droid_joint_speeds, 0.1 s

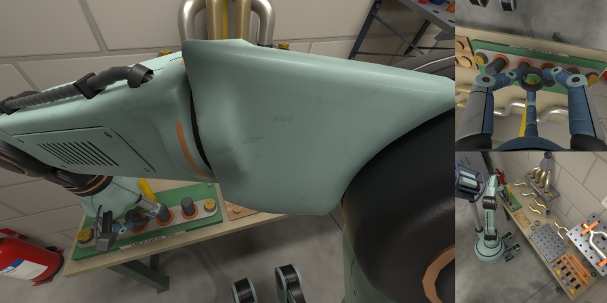R joints -58 8 91 -19 78 -7, 318 341 892, 7 -10 -99, 37 93 -7, 38, tips 0 -26 146, 24 14 146, -23 14 146. Torso joints 9. Base. Head -14 45. Camera 103 190 1259, 69 -18 -70, -25 -97 0

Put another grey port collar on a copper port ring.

[0.14, 0.38, -0.54, 0.12, 0.12, 0.19, 0.84, 0.000, 0.000, 0.000, 0.000, 0.000, 0.000, 0.000, 0.000, 0.000, 0.000, 0.000, 0.000, 0.00, 0.00, 0.00]
